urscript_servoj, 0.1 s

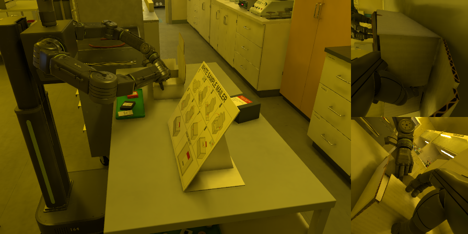R joints 74 48 -85 98 123 -32 -58, 533 -58 81, 18 41 -90, 16 89 44, 55, tips 12 5 104, 20 73 105, 5 73 105, -9 34 56, -18 33 50. L joints 78 54 -98 97 111 -21 -90, 579 149 26, 65 -13 -75, 13 99 -5, 0, tips 13 -35 104, 20 -44 106, 5 -44 105, -9 -36 47, -18 -35 43. Torso joints 694. Base. Camera 404 -1365 621, 12 86 -49, 99 -15 -2
servoj([1.2841, 0.8421, -1.4789, 1.7080, 2.1507, -0.5561, -1.0152]) # right
rq_move(81) # right
set_thumb([0.012, 0.005, 0.104]) # right
set_index([0.020, 0.073, 0.105]) # right
set_middle([0.005, 0.073, 0.105]) # right
set_ring([-0.009, 0.034, 0.056]) # right
set_little([-0.018, 0.033, 0.050]) # right
servoj([1.3602, 0.9478, -1.7062, 1.6982, 1.9384, -0.3687, -1.5661]) # left
rq_move(255) # left
set_thumb([0.013, -0.035, 0.104]) # left
set_index([0.020, -0.044, 0.106]) # left
set_middle([0.005, -0.044, 0.105]) # left
set_ring([-0.009, -0.036, 0.047]) # left
set_little([-0.018, -0.035, 0.043]) # left
set_torso([0.694])
set_base([0.000, 0.000, 0.0000])

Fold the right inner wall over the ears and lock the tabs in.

servoj([1.2739, 0.8301, -1.4632, 1.6915, 2.1690, -0.5857, -1.0468]) # right
rq_move(98) # right
set_thumb([0.012, 0.006, 0.104]) # right
set_index([0.020, 0.068, 0.105]) # right
set_middle([0.005, 0.068, 0.105]) # right
set_ring([-0.009, 0.034, 0.055]) # right
set_little([-0.018, 0.033, 0.049]) # right
servoj([1.3497, 0.9436, -1.7022, 1.6908, 1.9468, -0.3724, -1.5804]) # left
set_thumb([0.021, -0.073, 0.077]) # left
set_index([0.013, -0.019, 0.090]) # left
set_middle([0.004, -0.029, 0.096]) # left
set_ring([-0.009, -0.035, 0.047]) # left
set_base([0.000, 0.000, 0.0001])
